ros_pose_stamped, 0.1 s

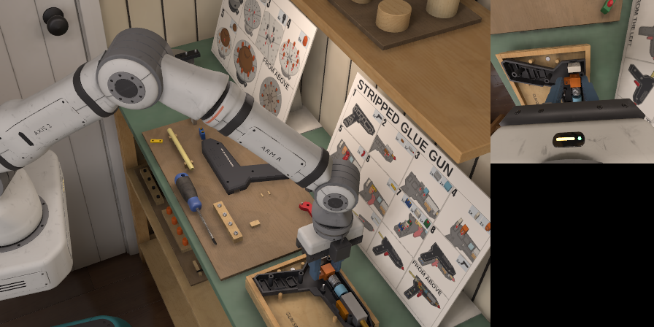R 633 -276 59, 0 0 -100, 99 17 0, 36. Base. Camera 290 -936 1035, 20 69 -69, 96 -27 0
pose: {position: {x: 0.6334, y: -0.2755, z: 0.0592}, orientation: {x: -0.646, y: -0.763, z: -0.002, w: 0.001}}
gripper: {position: 0.0359}
base: {forward: 0.0000, left: 0.0000, turn_left: 0.000}

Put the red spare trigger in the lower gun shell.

pose: {position: {x: 0.6344, y: -0.2727, z: 0.0764}, orientation: {x: -0.646, y: -0.763, z: -0.002, w: 0.000}}
gripper: {position: 0.0459}
